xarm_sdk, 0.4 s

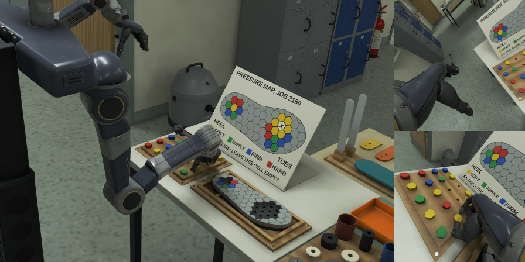R 483 -122 874, -10 25 -96, 88 48 3, 13, tips 19 26 108, 17 64 109, 6 45 63, -10 43 56, -22 42 51. L 473 251 1170, 0 0 -100, -100 0 0, 96, tips 15 12 123, 21 -106 124, 4 -106 125, -13 -107 122, -28 -104 102. Base. Camera -508 -1211 1846, 58 65 -49, 76 -64 6
right.set_servo_cartesian([482.9, -121.6, 874.1, 178.1, -15.7, 119.3])
right.set_gripper_position(119)
right.move_thumb(18.6, 26.1, 107.7)
right.move_index(17.3, 64.4, 109.1)
right.move_middle(6.2, 44.6, 62.7)
right.move_ring(-10.4, 42.7, 56.0)
right.move_little(-22.4, 42.2, 51.0)
left.set_servo_cartesian([472.8, 250.7, 1170.3, 179.8, -0.1, -90.0])
left.set_gripper_position(850)
left.move_thumb(15.1, 12.0, 123.1)
left.move_index(21.1, -105.7, 124.2)
left.move_middle(4.0, -106.2, 125.3)
left.move_ring(-12.5, -106.9, 121.5)
left.move_little(-28.1, -104.4, 102.2)
base.move(0.0, 0.0, 0.0)

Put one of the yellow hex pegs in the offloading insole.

right.set_servo_cartesian([482.8, -121.4, 883.2, 178.1, -15.7, 119.3])
right.set_gripper_position(183)
right.move_thumb(16.4, 21.9, 106.5)
right.move_index(16.6, 71.6, 108.1)
right.move_middle(6.2, 43.3, 72.8)
right.move_ring(-10.3, 40.8, 64.0)
right.move_little(-21.1, 39.0, 57.5)
left.set_servo_cartesian([472.8, 250.8, 1170.3, 179.9, 0.0, -90.0])
base.move(0.0, -0.1, 0.0)
